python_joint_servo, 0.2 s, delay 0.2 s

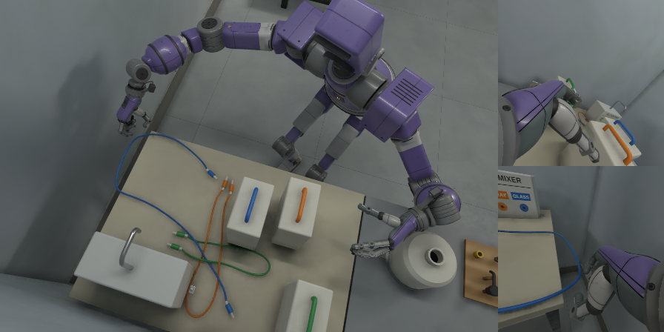R joints 101 63 -62 58 103 -51 -1, 647 -439 786, 5 42 -91, 99 -13 0, 26, tips 16 18 107, 16 75 107, 6 43 74, -10 40 66. L joints 32 46 48 126 90 -65 59, 465 330 1024, 44 -85 -28, -90 -43 -11, 96, tips 15 12 123, 21 -106 124, 4 -106 125, -13 -107 122. Torso joints 266. Base. Camera 839 228 1840, -33 -25 -91, -69 72 5
right.servo_j([1.756, 1.092, -1.088, 1.015, 1.800, -0.892, -0.011])
right.gripper.move(0.026)
right.move_thumb(0.016, 0.018, 0.107)
right.move_index(0.016, 0.075, 0.107)
right.move_middle(0.006, 0.043, 0.074)
right.move_ring(-0.010, 0.040, 0.066)
left.servo_j([0.551, 0.811, 0.830, 2.200, 1.563, -1.128, 1.035])
left.gripper.move(0.096)
left.move_thumb(0.015, 0.012, 0.123)
left.move_index(0.021, -0.106, 0.124)
left.move_middle(0.004, -0.106, 0.125)
left.move_ring(-0.013, -0.107, 0.122)
torso.move(0.266)
base.move(0.000, 0.000, 0.000)

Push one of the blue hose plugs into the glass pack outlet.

right.servo_j([1.811, 1.150, -1.084, 1.154, 1.734, -0.941, 0.127])
right.move_thumb(0.016, 0.018, 0.106)
right.move_middle(0.006, 0.044, 0.074)
right.move_ring(-0.010, 0.041, 0.065)
